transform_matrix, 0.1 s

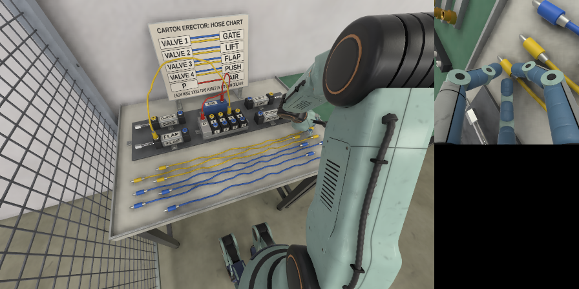R 405 -360 29, 6 -73 -68, -4 68 -73, 15, tips 0 -15 147, 13 8 147, -13 8 147. Base. Head -17 53. Camera 52 188 553, 58 -18 -80, -29 -96 0
matrix: -0.997 -0.045 0.061 0.405 -0.075 0.680 -0.729 -0.360 -0.009 -0.732 -0.681 0.029; gripper: 0.015; thumb: 0.000 -0.015 0.147; index: 0.013 0.008 0.147; middle: -0.013 0.008 0.147
base: 0.000 0.000 0.000
head: -0.297 0.923

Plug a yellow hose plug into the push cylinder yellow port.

matrix: -0.997 -0.044 0.062 0.405 -0.076 0.680 -0.730 -0.362 -0.010 -0.732 -0.681 0.022; middle: -0.013 0.009 0.147
